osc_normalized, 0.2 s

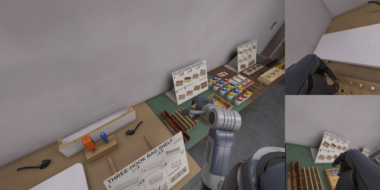R 425 -342 1219, 25 -9 -96, 91 -33 27, 42, tips 15 8 125, 15 86 126, 6 44 74, -10 40 66, -21 39 59. L 58 534 965, -1 0 -100, -43 -90 1, 0, tips 15 -36 124, 16 -56 125, 7 -44 69, -10 -41 62, -22 -40 56. Base. Camera 111 -15 1706, 69 -14 -71, -20 -98 0

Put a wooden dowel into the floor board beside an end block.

[0.000, 0.000, 0.000, 0.000, 0.000, 0.000, 0.14, 0.000, 0.000, 0.000, 0.000, 0.000, 0.000, 0.000, 0.000, 0.000, 0.000, 0.000, 0.000, 0.000, 0.000, 0.000, 0.257, -0.068, 0.123, 0.002, 0.004, -0.037, 1.00, 0.000, 0.000, 0.000, 0.000, 0.000, 0.000, 0.000, 0.000, 0.000, 0.000, 0.000, 0.000, 0.000, 0.000, 0.000, 0.000, 0.000, 0.000]
